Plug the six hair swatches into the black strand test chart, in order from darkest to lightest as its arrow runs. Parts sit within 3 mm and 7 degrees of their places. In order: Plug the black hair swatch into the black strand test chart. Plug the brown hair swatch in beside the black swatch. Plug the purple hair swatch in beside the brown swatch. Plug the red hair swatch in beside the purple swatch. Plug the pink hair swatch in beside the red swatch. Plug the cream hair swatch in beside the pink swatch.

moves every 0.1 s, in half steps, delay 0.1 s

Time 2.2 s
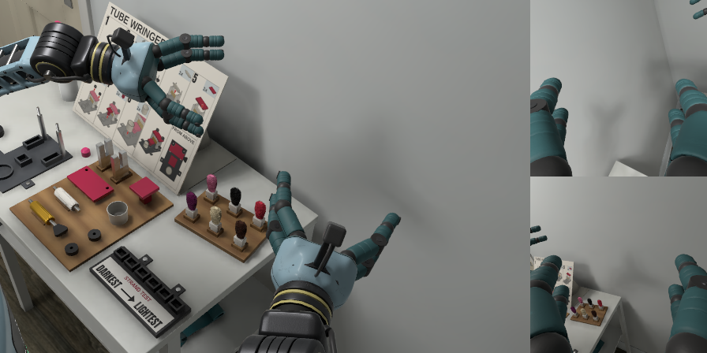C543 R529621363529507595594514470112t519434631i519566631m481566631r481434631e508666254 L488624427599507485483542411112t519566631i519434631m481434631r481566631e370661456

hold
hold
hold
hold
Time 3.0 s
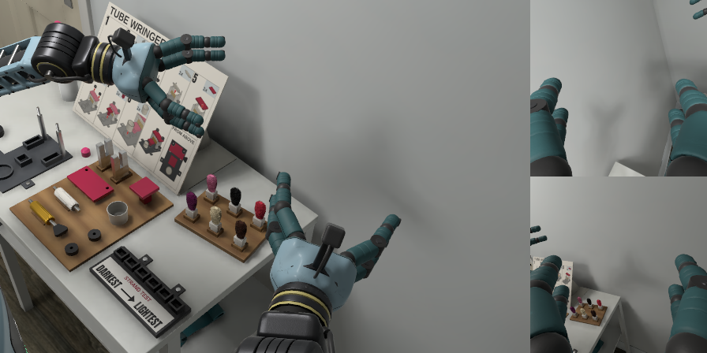C543 R528620364529507595594513470112t519434631i519566631m481566631r481434631e508666253 L487624428599507484483542411112t519566631i519434631m481434631r481566631e371661456

hold
hold
L500514506501500502500t500490500i500510500m500510500r500490500
L503532516500502506500t500488500i500512500m500512500r500488500
L510560532499502515500t500489500i500511500m500511500r500489500
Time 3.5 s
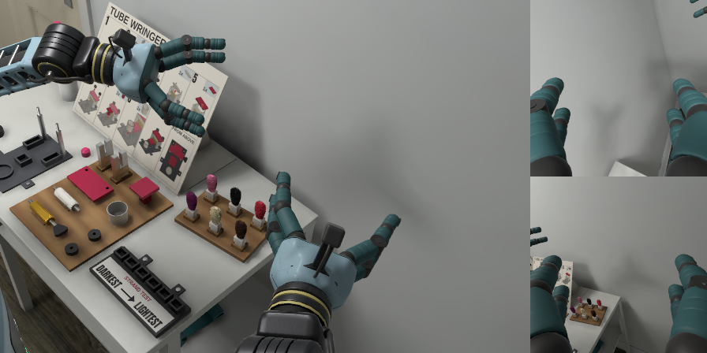C543 R528620364529507595594513470112t519434631i519566631m481566631r481434631e508666253 L488626429598508484482542411105t519560632i519439632m481439632r481561632e371661456

L517584545499504523500t500489500i500511500m500511500r500489500
L522602554499506530500t500489500i500511500m500511500r500489500
L522608556499506536500t500489500i500511500m500511500r500489500
L522608556498506540500t500489500i500511500m500511500r500489500
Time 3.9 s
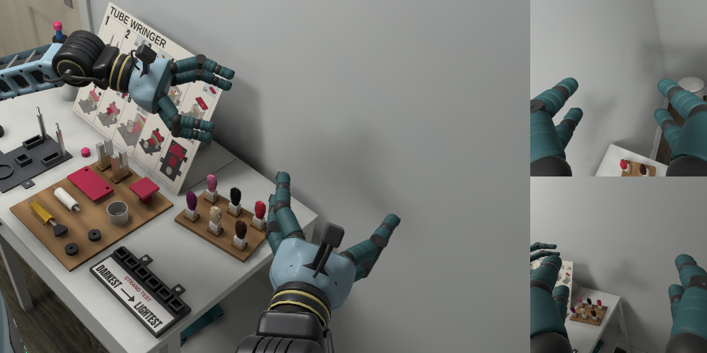C543 R528620364530507595594513470112t519434631i519566631m481566631r481434631e508666253 L491641437596522481474538411077t519546631i519452631m481452631r481548631e369662455

L522606556499506542500t500489500i500511500m500511500r500489500
L524604555500508544500t500489500i500511500m500511500r500489500
L524604555498508547500t500488500i500511500m500511500r500489500
L524604553498506547500t500488500i500512500m500512500r500488500
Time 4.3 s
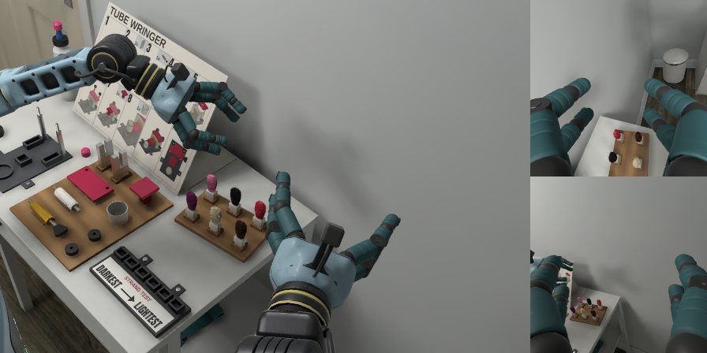C543 R528620364530507595594513470112t519434631i519566631m481566631r481434631e508666253 L495661447586545476461529413051t519532631i519465632m481465632r481535632e376667456

L526606553500506546500t500494500i500512500m500512500r500488500
L526608553500506544500t500495499i500506499m500506499r500494499
L524610553500506544500t500498499
L524612553501506542500t500494499i500506498m500506498r500494498
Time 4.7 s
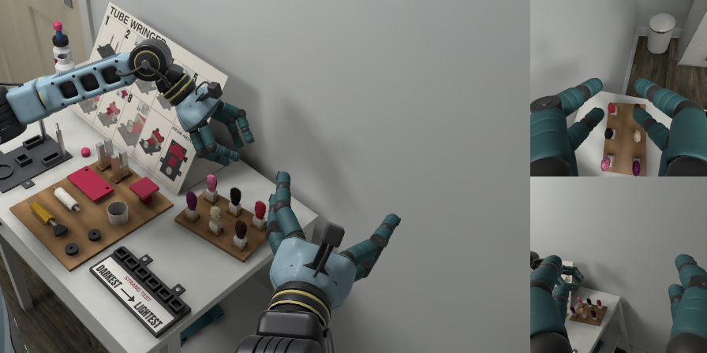C543 R528620364530507595594513470112t519434631i519566631m481566631r481434631e508666253 L500681457569567471450515415030t519523631i519476631m481476631r481524631e390670456

L524612553502504537500t500499500i500503500m500503500r500497500
L520608548502504531500t500497499i500507499m500507499r500493499
L515598541502502525500t500501501i500499501m500499501r500501501
L509576529501500516500i500499501m500499501r500501501
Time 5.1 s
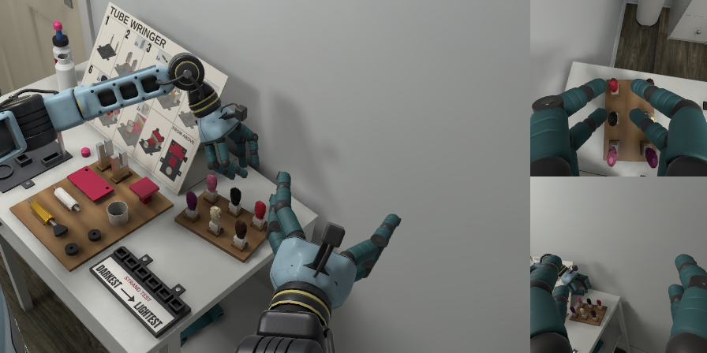C543 R528620364530507595594513470112t519434631i519566631m481566631r481434631e508666253 L504702466551580468444502417022t519519630i519481630m481481630r481519630e404670454

L506552517503498510500t500502501
L501526508
hold
hold
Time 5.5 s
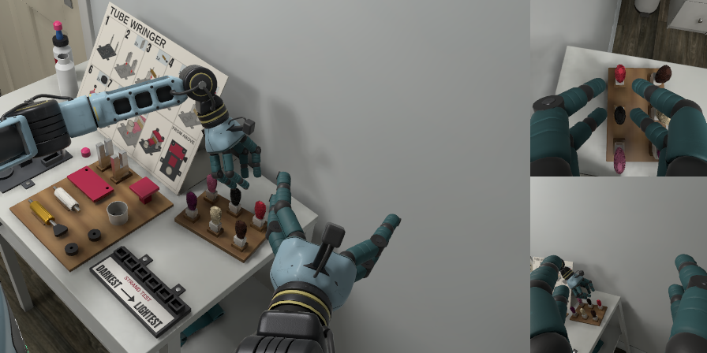C543 R528620364530507595594513470112t519434631i519566631m481566631r481434631e507666253 L505711469547583469444500417026t519521631i519479631m481479631r481521631e411671451

L500498500500500500500
hold
L499498498
hold
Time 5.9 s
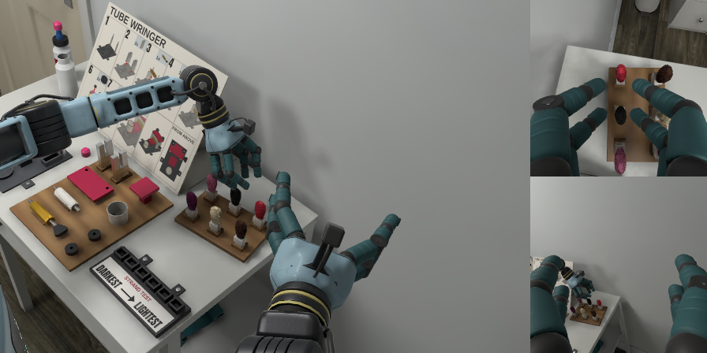C543 R528620364530507595594513470112t519434631i519566631m481566631r481434631e507666253 L505711469546583469444500417026t519521631i519479631m481479631r481521631e411671451

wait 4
L496498499
hold
hold
L497498497
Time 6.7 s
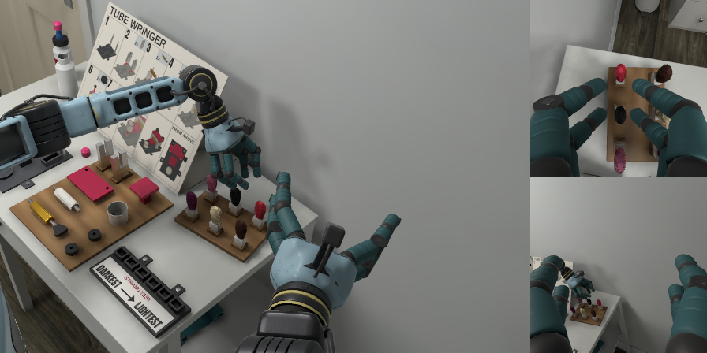C543 R528620364529507595594513470112t519434631i519566631m481566631r481434631e508666253 L505711469546583469444500417026t519521631i519479631m481479631r481521631e411671451

hold
hold
hold
Le510514491
Le515526482
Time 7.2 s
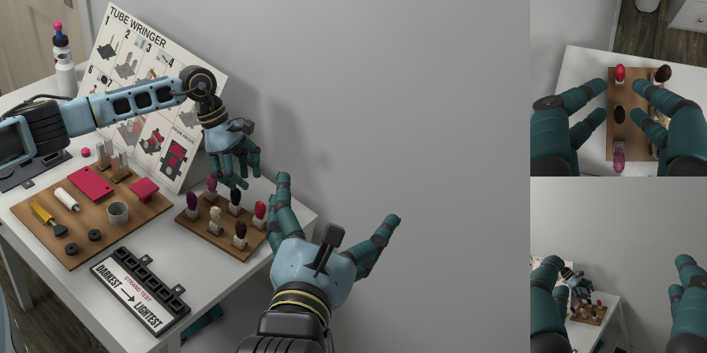C543 R528620364529507595594513470112t519434631i519566631m481566631r481434631e508666253 L505711469546583469444500417026t519521631i519479631m481479631r481521631e411671452

L497498499e520534477
Le523532474
Le523530474
hold
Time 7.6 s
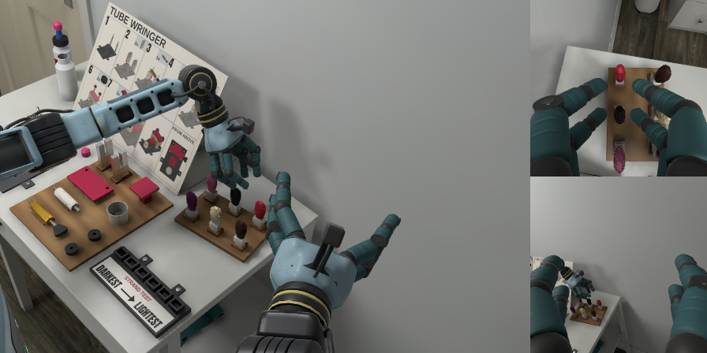C543 R528620364530507595594513470112t519434631i519566631m481566631r481434631e508666253 L505710469547583468444500417026t519521631i519479631m481479631r481521631e413676448

hold
hold
hold
L496514499
L496530499
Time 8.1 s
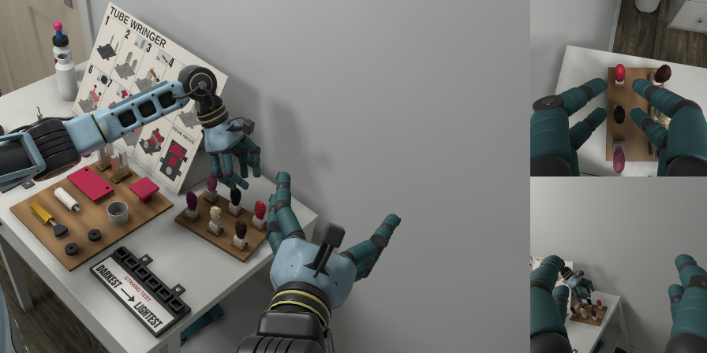C543 R528620364529507595594513470112t519434631i519566631m481566631r481434631e508666253 L505710469546583469444500417026t519521631i519479631m481479631r481521631e415679446

L496552499
L495568497
L495574497502502499500
L497570499
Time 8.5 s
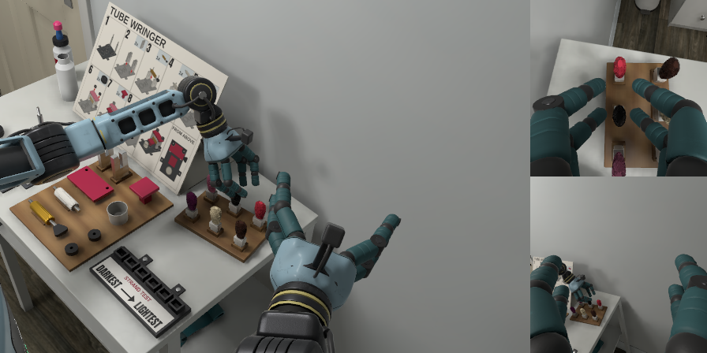C543 R528620364530507595594513470112t519434631i519566631m481566631r481434631e508666253 L504719469546583469444500417026t519521631i519479631m481479631r481521631e414681445

L497554499
L497536499
L497518499
hold
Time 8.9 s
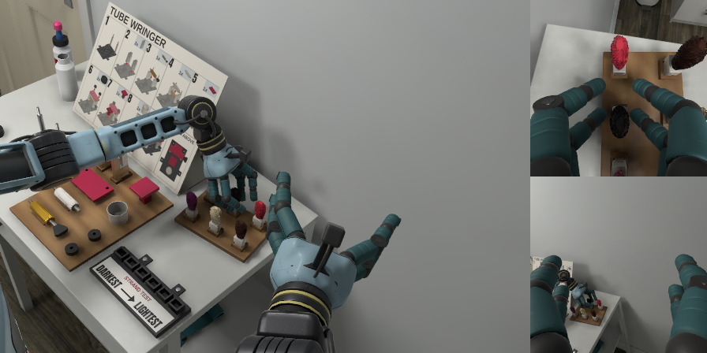C543 R528620364530507595594513470112t519434631i519566631m481566631r481434631e508666253 L504729469546583469444500417026t519521631i519479631m481479631r481521631e415683443

hold
Lt500494500i500506500m500506500r500494500
hold
Lt500494500i500506500m500506500r500494500
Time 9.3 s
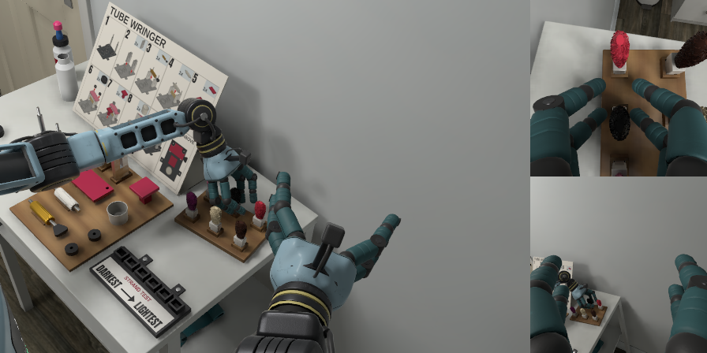C543 R528620364530507595594513470112t519434631i519566631m481566631r481434631e508666253 L504730469546583469444500417024t519520631i519480631m481480631r481520631e415683443

Lt500494500i500506500m500506500r500494500
Lt500494500i500506500m500506500r500494500
Lt500494500i500506500m500501500r500499500
Lt500494500i500506500m500500499r500500499
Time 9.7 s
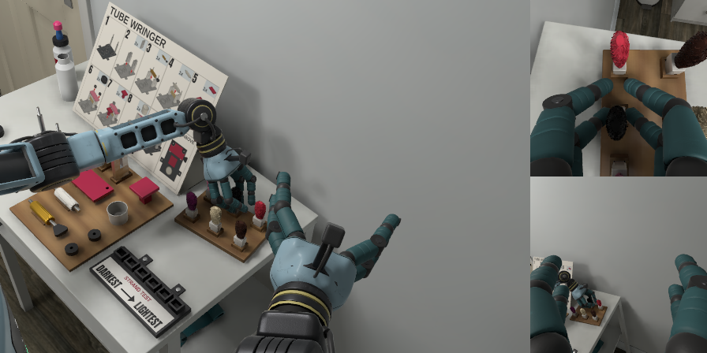C543 R528620364529507595594513470112t519434631i519566631m481566631r481434631e508666253 L504730469546583469444500417008t519512631i519488631m481486632r481515632e415683443

Lt500494500i500506500
Lt500498499i500503499m500506498r500494498
Lt500496497i500507496m500511496r500488496
Lt500498498i500504497m500508498r500491498
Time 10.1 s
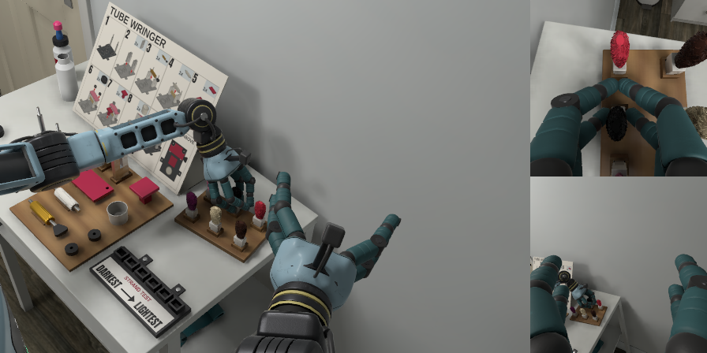C543 R528620364529507595594513470112t519434631i519566631m481566631r481434631e508666253 L504730469546583469444500417000t519506632i519492632m481485631r481515631e415683443

hold
Lr500493498
hold
L497496499
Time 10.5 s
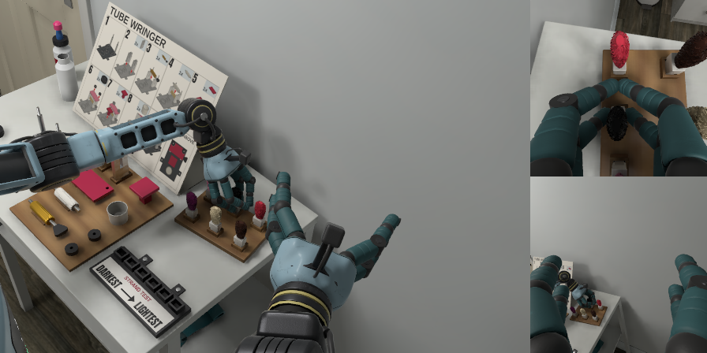C543 R528620364529507595594513470112t519434631i519566631m481566631r481434631e508666253 L504730469546583469444500417000t519506631i519493630m481486632r481514632e415683443

L497484499
L496466499
L491440497e494496506
L482420491
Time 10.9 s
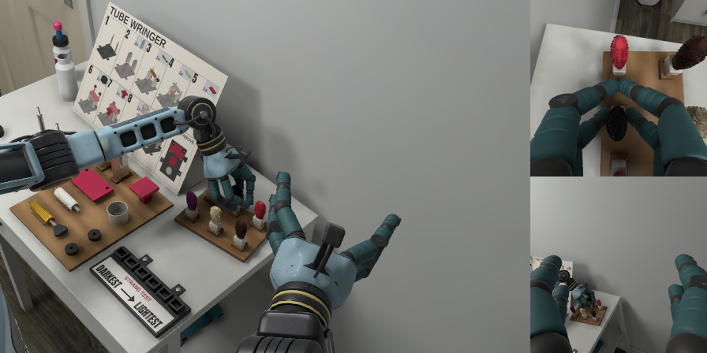C543 R528620364529507595594513470112t519434631i519566631m481566631r481434631e508666253 L504728469546583469444500417000t519506631i519493630m481486632r481514632e414683444

L466418479500502500500
L450426468499504498500
L429448458499506498500
L414468448497508499500
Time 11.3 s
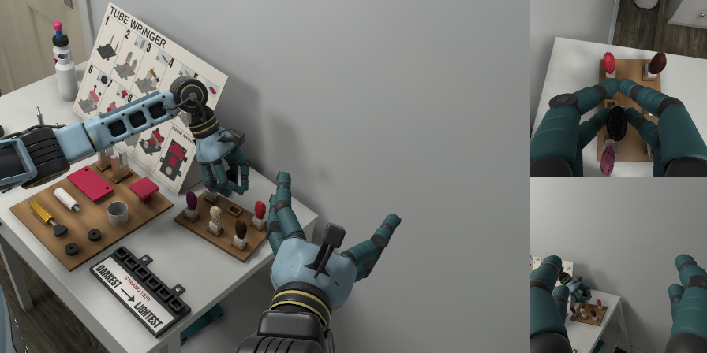C543 R528620364529507595594513470112t519434631i519566631m481566631r481434631e508666253 L499714466546583469443501418000t519506631i519493630m481486632r481514632e408684446

L401490440498510501500e401526499
L393504436498512501500e394524492
L392516432500512500500
L392522432500512500500
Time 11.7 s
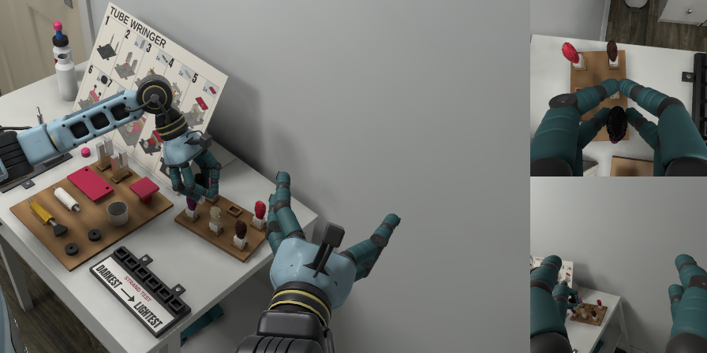C543 R528620364529507595594513470112t519434631i519566631m481566631r481434631e508666253 L483711456546583468440502420000t519506631i519493630m481486632r481514632e390688446

L392526432498512501500
L392528434498512501500e388492471
L395530435498510501500e393490461
L401532440498510501500e401490454
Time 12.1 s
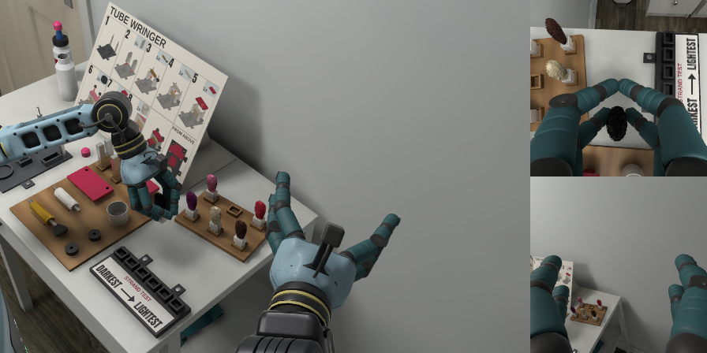C543 R528620364529507595594513470112t519434631i519566631m481566631r481434631e508666253 L464715445544583466435503424000t519506631i519493630m481486632r481514632e368688443

L418532449e420492454
L439532461e443498460
L463532476501504502500
L482528489
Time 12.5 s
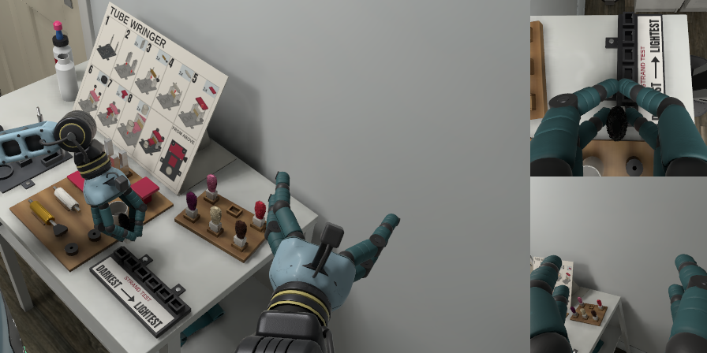C543 R528620364529507595594513470112t519434631i519566631m481566631r481434631e508666253 L449721435543582464432503427000t519506631i519493630m481486632r481514632e353687434

L494518496
L497510499
hold
L497500499
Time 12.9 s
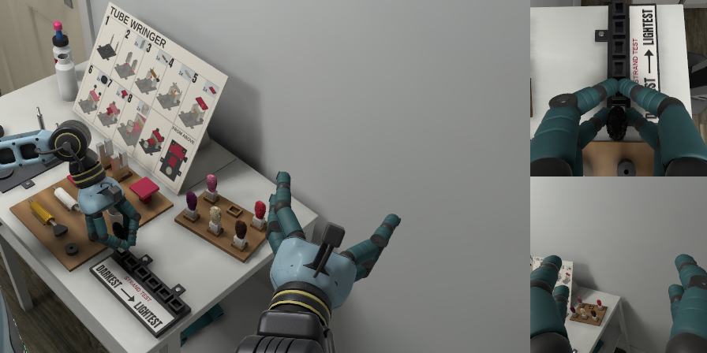C543 R528620364529507595594513470112t519434631i519566631m481566631r481434631e508666253 L447725434542583463431503428000t519506631i519493630m481486632r481514632e351687432

hold
hold
L499502498
L501506497
L501508497
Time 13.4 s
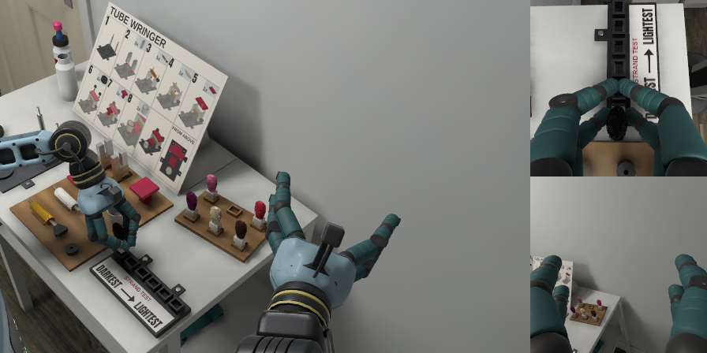C543 R528620364529507595594513470112t519434631i519566631m481566631r481434631e508666253 L447725434542583463431503428000t519506631i519493630m481486632r481514632e351687432

L499508498
L497508499
L497508499
L499508498
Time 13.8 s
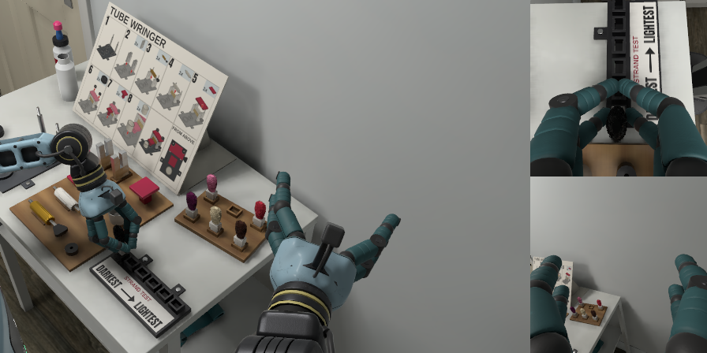C543 R528620364529507595594513470112t519434631i519566631m481566631r481434631e508666253 L447727434542583463431503428000t519506631i519493630m481486632r481514632e351688432

L499506498
hold
L497502499
hold
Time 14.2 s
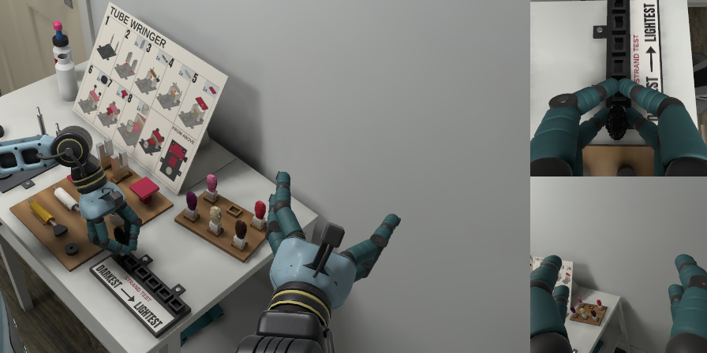C543 R528620364530507595594513470112t519434631i519566631m481566631r481434631e508666253 L448728434542583463431503428000t519506631i519493630m481486632r481514632e351688432

hold
hold
L500502500
L500506500
L497510499
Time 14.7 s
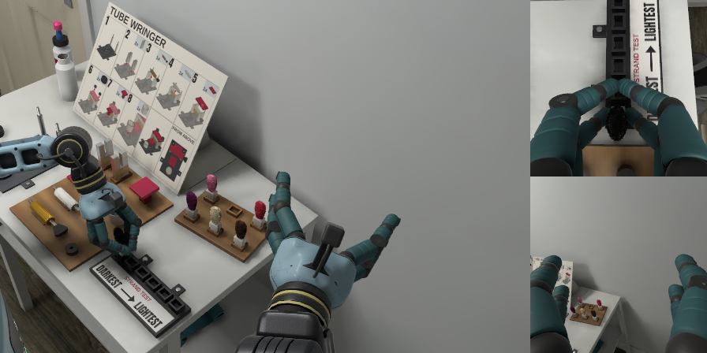C543 R528620364529507595594513470112t519434631i519566631m481566631r481434631e508666253 L448728434542583463431503428000t519506631i519493630m481486632r481514632e351688432

L497510499
L497508499
Lt500499499
Lt500503500i500499500m500504498r500496498
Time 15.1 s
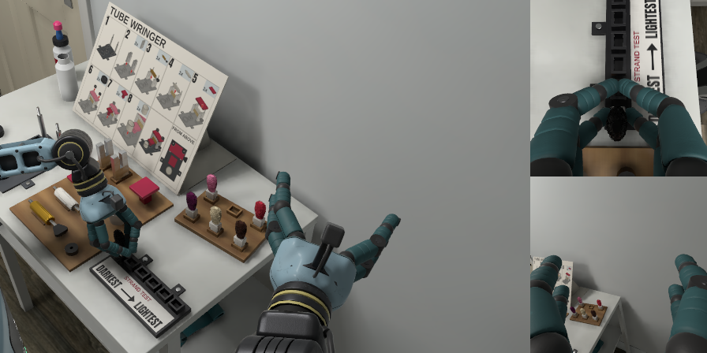C543 R528620364529507595594513470112t519434631i519566631m481566631r481434631e508666253 L447730434542583463431503428000t519506631i519493630m481486632r481514632e351688432

Lt500509501i500491501m500498499r500502499
Lt500513501i500487501m500494499r500507499
Lt500511500i500488500m500493499
L499500498m500495500r500505500
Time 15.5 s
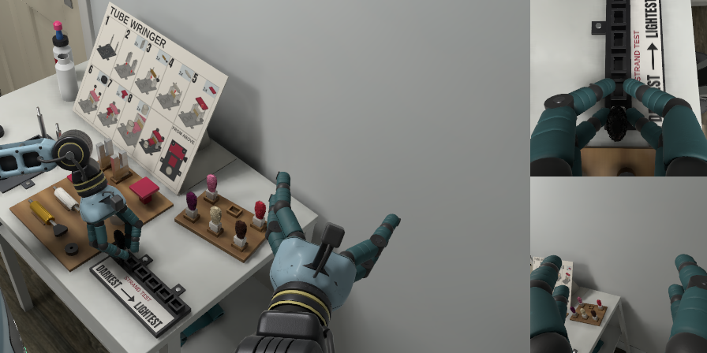C543 R528620364529507595594513470112t519434631i519566631m481566631r481434631e508666253 L447730434542583463431503428012t519515631i519487631m481484631r481516631e351688432

Li500496500
Lt500501500
hold
hold
L498484501
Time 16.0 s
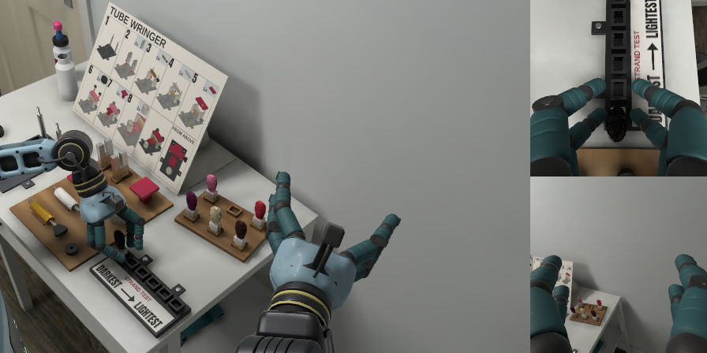C543 R528620364529507595594513470112t519434631i519566631m481566631r481434631e508666253 L448730434542583463431503428026t519521631i519479631m481479631r481521631e351688432

L498464501
L500434500
L504414499
L520408502498498501500e526484534
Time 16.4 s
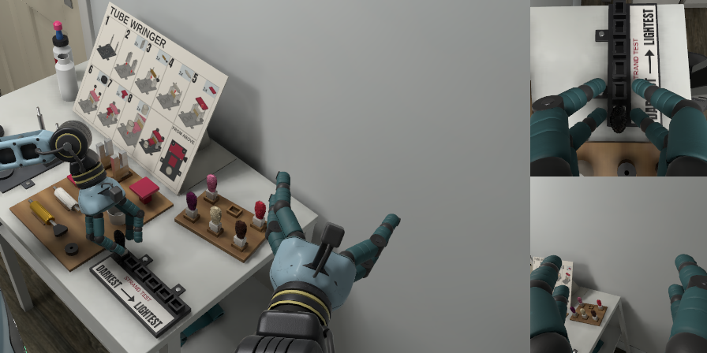C543 R528620364530507595594513470112t519434631i519566631m481566631r481434631e508666253 L448723434542583463431503427026t519521631i519479631m481479631r481521631e351687433

L540416506
L569436511498494501500
L596454517500492500500e598498555
L614472520498490501500e619516541
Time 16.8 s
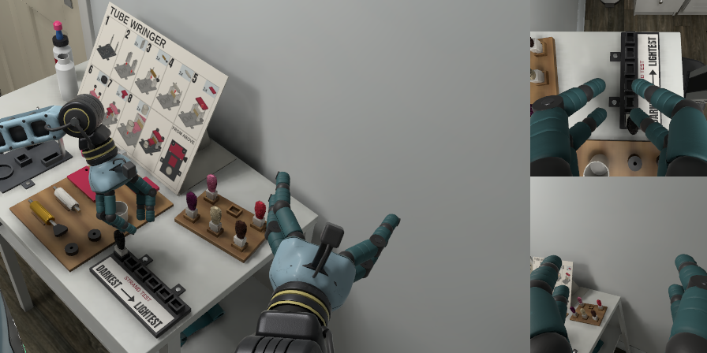C543 R528620364530507595594513470112t519434631i519566631m481566631r481434631e507666253 L456709435542583464433502426026t519521631i519479631m481479631r481521631e358684441

L623486521498490501500e630526525
L624496521500488500500e632524512
L626502520500488500500
L626506520502488499500
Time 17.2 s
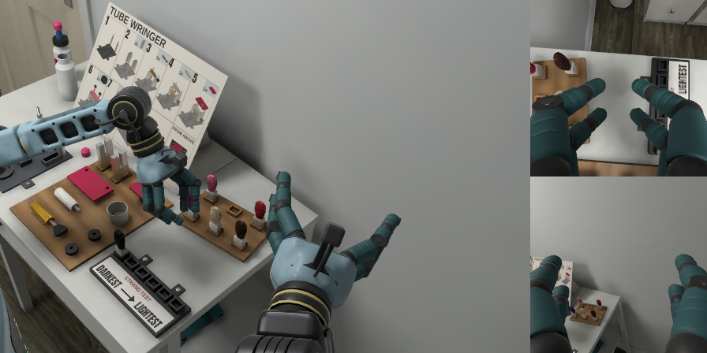C543 R528620364530507595594513470112t519434631i519566631m481566631r481434631e508666253 L478707440543583465438500422026t519521631i519479631m481479631r481521631e380687447

L624510521502488499500
L616512519502490499500
L600514516502492499500
L573516512
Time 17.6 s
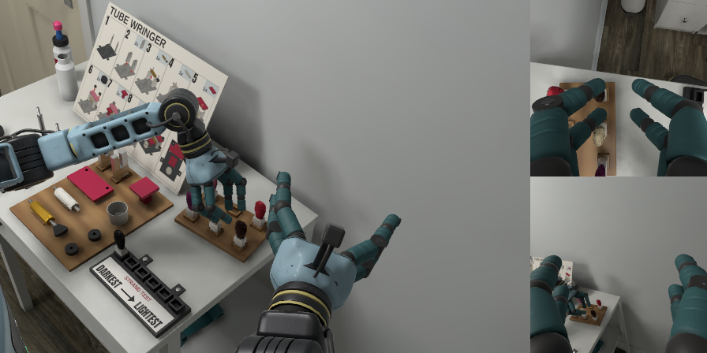C543 R528620364530507595594513470112t519434631i519566631m481566631r481434631e508666253 L500709444544584467442498418026t519521631i519479631m481479631r481521631e402687446

L544516507501496497500
L520512502
L506506500
L500502500502498499500
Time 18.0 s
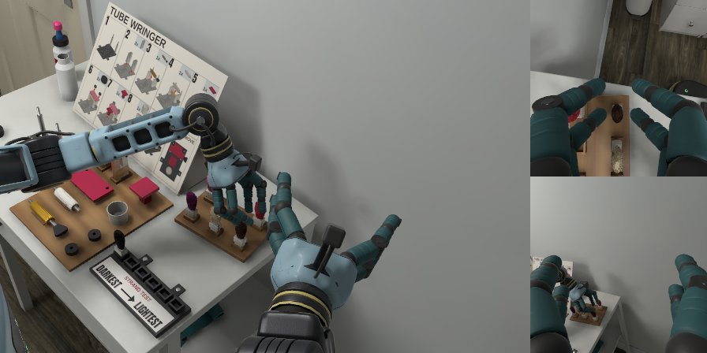C543 R528620364530507595594513470112t519434631i519566631m481566631r481434631e508666253 L508711445545584468444499417026t519521631i519479631m481479631r481521631e411685444

hold
hold
L498512501
L498526501
